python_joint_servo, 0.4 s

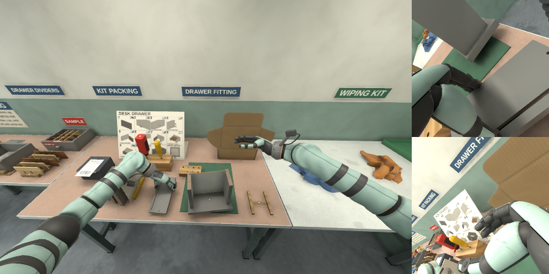R joints 44 59 -37 103 120 -28 68, 532 -109 309, -9 100 -2, 95 8 -29, 45, tips 12 11 104, 18 68 105, 4 68 106. L joints 41 38 -28 69 114 -95 -49, 511 213 35, 2 -2 -100, 4 100 -2, 75, tips 12 9 104, 18 -80 107, 4 -79 105. Torso joints 289. Base. Camera 127 3 630, 81 3 -59, 3 -100 0
right.servo_j([0.765, 1.038, -0.644, 1.801, 2.088, -0.495, 1.183])
right.gripper.move(0.045)
right.move_thumb(0.012, 0.011, 0.104)
right.move_index(0.018, 0.068, 0.105)
right.move_middle(0.004, 0.068, 0.106)
left.servo_j([0.723, 0.655, -0.490, 1.197, 1.986, -1.654, -0.857])
left.gripper.move(0.075)
left.move_thumb(0.012, 0.009, 0.104)
left.move_index(0.018, -0.080, 0.107)
left.move_middle(0.004, -0.079, 0.105)
torso.move(0.289)
base.move(0.000, 0.000, 0.000)

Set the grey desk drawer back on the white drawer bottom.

right.servo_j([0.784, 0.841, -0.592, 1.616, 2.360, -0.751, 1.092])
right.gripper.move(0.081)
right.move_thumb(0.012, -0.017, 0.100)
right.move_index(0.018, 0.095, 0.101)
right.move_middle(0.003, 0.096, 0.102)
left.servo_j([0.720, 0.702, -0.395, 1.406, 2.131, -1.660, -0.874])
left.gripper.move(0.061)
left.move_thumb(0.014, -0.043, 0.101)
left.move_index(0.017, -0.052, 0.106)
left.move_middle(0.004, -0.063, 0.104)
